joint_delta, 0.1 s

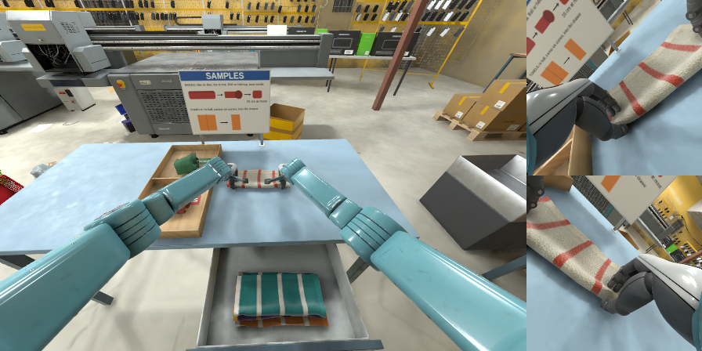R joints 62 -1 -47 39 10 -48 40, 700 -85 838, 13 0 -99, 99 -1 13, 25, tips 15 25 125, 21 65 126, 4 66 125. L joints 67 9 -66 44 27 -45 45, 702 128 838, 12 0 -99, -99 1 -12, 27, tips 15 -24 124, 21 -65 125, 5 -66 125. Torso joints 320. Base. Head 0 42. Camera 146 0 1382, 74 0 -67, 0 -100 0

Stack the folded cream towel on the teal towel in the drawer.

R497498497492484521514491t500505500i500493500m500495500 L498493499484488519507492t500495500i500505500m500504501 B500500500 E501499
